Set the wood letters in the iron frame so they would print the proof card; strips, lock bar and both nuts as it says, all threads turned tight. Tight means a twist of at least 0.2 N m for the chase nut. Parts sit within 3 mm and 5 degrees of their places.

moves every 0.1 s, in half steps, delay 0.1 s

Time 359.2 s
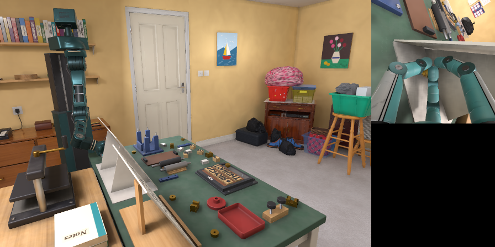C515 R406625540592524468479460411005t500489652i510506653m491505652e332579600

R484488518t500497500i502501499m497502500
R481488512499498510500t500492500i507504499m494504499
R479492500500496518500t500487500i512507499m490506499
R478496494499496523500t500485500i514508500m487507500
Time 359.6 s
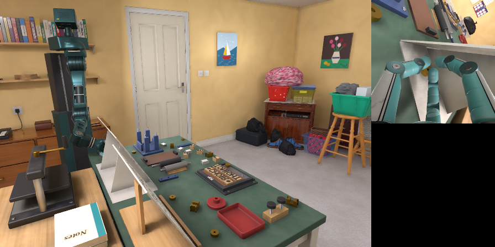C515 R402623542590530469483459410018t500482652i515509652m485509652e329581605

R480496493499496523500
R478496494499496523500
R481494494499496523500
R489496498500496516500
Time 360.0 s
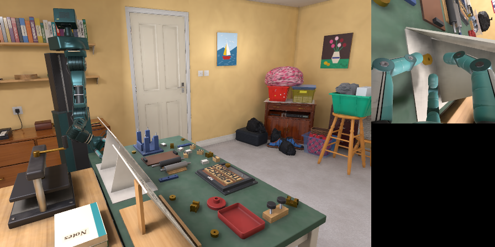C515 R397623541585545471493456410040t500471652i525514652m475514653e329581605

hold
R500502500
hold
R501502499m501500500
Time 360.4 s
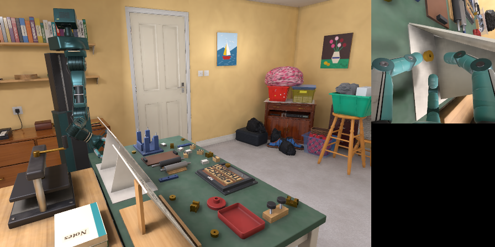C515 R397623541584547472495456410041t500471652i525515652m475515653e330580604

R508506494499492499500t500501500i499500500
R516514488498482496500
R520518483500478494500
R520518483500480494500
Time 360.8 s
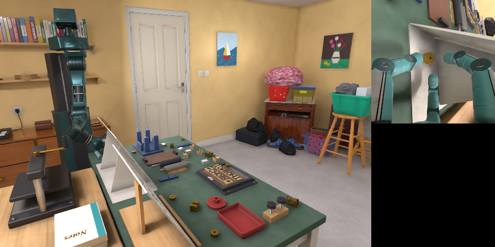C515 R400625539587545481503455411039t500472652i525514652m475514653e332576596

R522514487499488499500
R524510494
R523508499
R520506499
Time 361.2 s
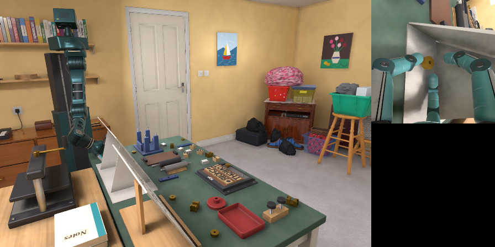C515 R404628537589544485507455411039t500472652i524514652m475514653e336572589

R515506498
R511504497
hold
hold
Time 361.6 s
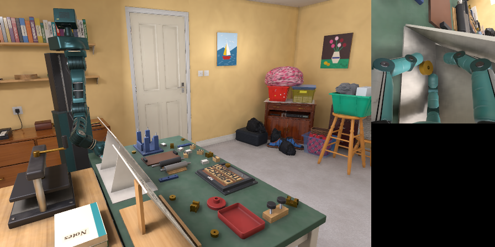C515 R407628537589544485507455411039t500472652i524514652m476514652e337570588

R501500501t500503500i498499500m502499500
Rt500505500i496498500m504498500
hold
Rt500505500i496498500m504497500
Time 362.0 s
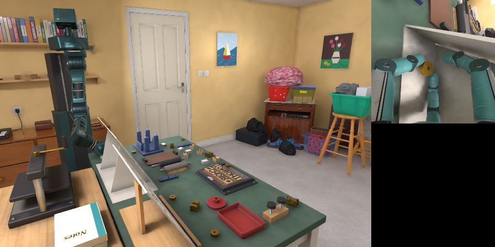C515 R407629537589544485507455411032t500476652i522513652m479512652e337570588

Rt500501500i499499500m501499500
R500500500t500505498i494497498m507496497
Rt500509496i489494495m513493494
Rt500513494i485491492m516491491
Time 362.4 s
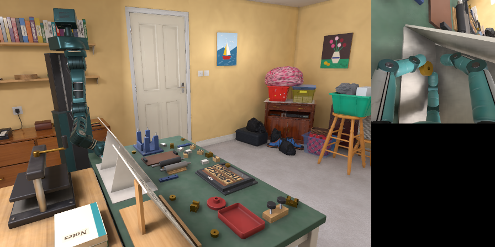C515 R407629537589544485507455411026t500478652i518511651m481511652e337570588

Rm514492493
Rt500513494m514492493
Rt500513495i498499500
hold
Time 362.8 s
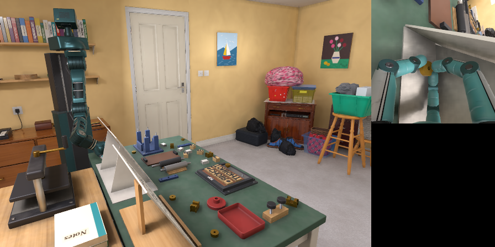C515 R407629537589544485507455411014t500479652i505503644m483510651e337570588

Rt500512495i501500501m513492494
Rt500510496i502501502m511493495
R494498500t500508496i504502502m509494496
R489494503t500507497i505503503m508495497
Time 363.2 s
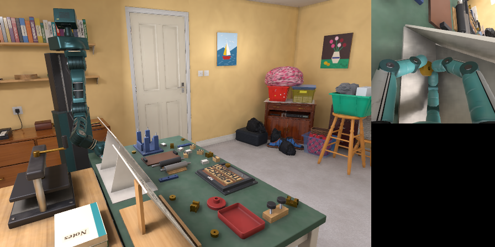C515 R407628537589544485507455411016t500479652i507504647m482510651e337570588

R482492503t500506498i505503503m507496498
R479492503i504503502m506496498
R485496502
Rt500505498i502501501m506496497
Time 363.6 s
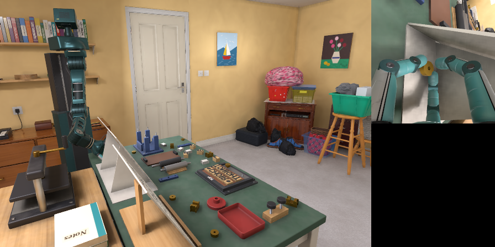C515 R403627538589544485507455411020t500479652i512507649m481511652e335573590

Rt500504498i503502501m505496498
Rm504497498
Rt500503499m504497498
Rt500505498i499500500m506496498
Rt500507497i496498498m509494496
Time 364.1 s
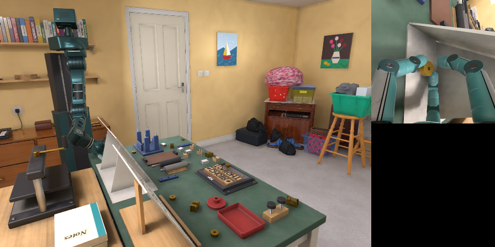C515 R403627538589544485507455411023t500479652i515509650m481511652e335573590

R499500499t500508497m509494496
Rt500509497i496498498m509494496
Rt500508497m509494496
Rt500507497i500500501m508494496
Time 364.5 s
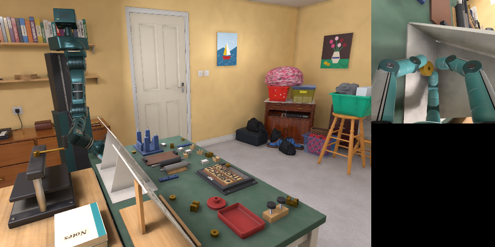C515 R403627537589544485507455411019t500479652i511506648m482511652e335572590

R500498500t500506498i502501501m507495497
R493498502t500504498i504502502m505496498
R478498504t500504499i504502502m504497499
R465500506t500503499i504502502m503497499
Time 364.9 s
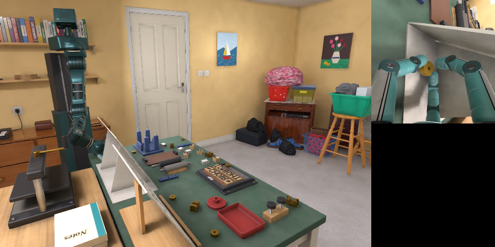C515 R402627538589544485507455411021t500479652i513507649m481511652e334573591

R462500506m503497499
R464500513t500503499i502501501m503497499
R465500528t500502499i502501501m502498499
R468502539i502501501m502498499
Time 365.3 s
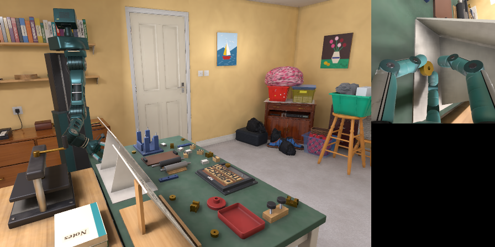C515 R394627540589544485507455411024t500479653i516509651m481511653e329577596

R470502543i502501500m502498499
R470502543t500502499i502501500m502498499
R470502543m502498499
R475504531t500504499i498499500m504497498
